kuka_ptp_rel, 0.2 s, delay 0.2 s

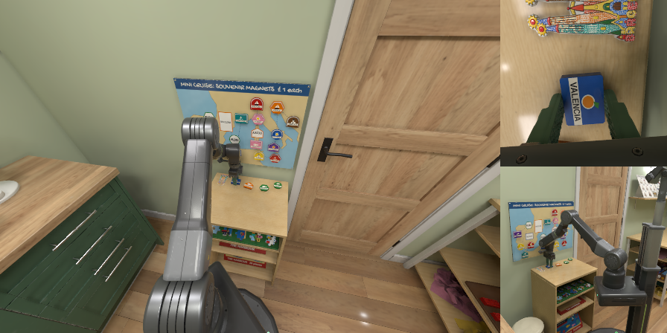R joints 40 67 58 0 55 -80, 516 -462 16, 0 0 -100, 65 -76 0, 41. Torso joints 451. Base. Head -40 40. Camera -102 -58 742, 59 -49 -64, -64 -77 0

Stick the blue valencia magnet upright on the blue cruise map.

PTP_REL {A1 0.82, A2 -4.00, A3 7.73, A4 -0.52, A5 -12.08, A6 -0.83}
GRIP(31.4)
